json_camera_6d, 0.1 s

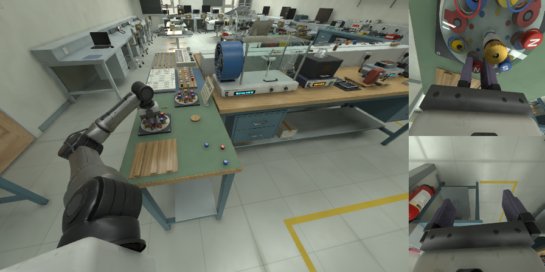R 373 539 -156, 0 71 70, -36 -65 67, 94. L -275 -74 727, 0 72 70, 91 -29 30, 20. Base. Head 69 45. Camera 511, 0 -71 -70
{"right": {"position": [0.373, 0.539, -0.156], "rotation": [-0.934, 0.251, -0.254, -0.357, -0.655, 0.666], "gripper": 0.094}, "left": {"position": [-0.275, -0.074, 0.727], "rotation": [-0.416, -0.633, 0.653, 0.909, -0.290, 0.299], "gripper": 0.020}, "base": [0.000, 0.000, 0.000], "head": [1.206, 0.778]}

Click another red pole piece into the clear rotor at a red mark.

{"right": {"position": [0.373, 0.539, -0.155], "rotation": [-0.934, 0.251, -0.254, -0.357, -0.655, 0.666], "gripper": 0.094}, "left": {"position": [-0.275, -0.072, 0.729], "rotation": [-0.416, -0.633, 0.653, 0.909, -0.290, 0.299], "gripper": 0.001}, "base": [0.000, 0.000, 0.000], "head": [1.206, 0.778]}
